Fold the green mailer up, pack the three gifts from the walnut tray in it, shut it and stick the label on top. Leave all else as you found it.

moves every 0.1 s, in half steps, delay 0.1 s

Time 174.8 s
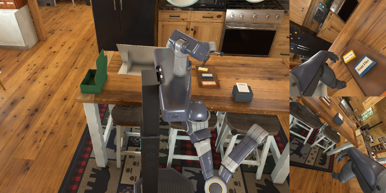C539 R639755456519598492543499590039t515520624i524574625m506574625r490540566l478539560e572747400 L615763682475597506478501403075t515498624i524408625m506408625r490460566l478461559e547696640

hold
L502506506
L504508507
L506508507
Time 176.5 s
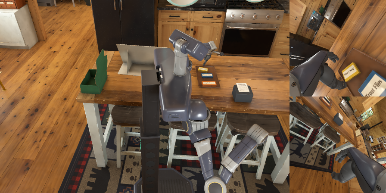C539 R639755456519598492543499590039t515520624i524574625m506574625r490540566l478539560e572747400 L625774703476597509464500407077t515499624i524407625m506408625r490460566l478461559e561709640

L502530508
hold
hold
hold
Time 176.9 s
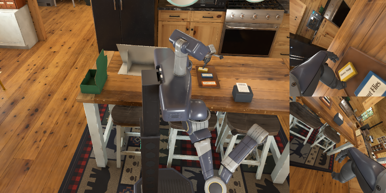C539 R639755456519598492543499590039t515520624i524574625m506574625r490540566l478539560e572747400 L626779703476597510464501407077t515499624i524407625m506408625r490460566l478461559e562711640

L502504506
hold
L501504504
hold
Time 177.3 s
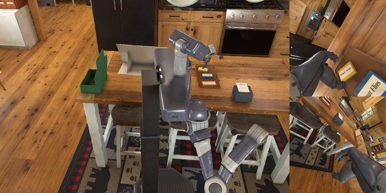C539 R639755456519598492543499590039t515520624i524574625m506574625r490540566l478539560e572747400 L625779703476597510464501407077t515499624i524407625m506408625r490460566l478461559e561711640

hold
hold
hold
L502520508t500495500i500505500m500505500
L502536508
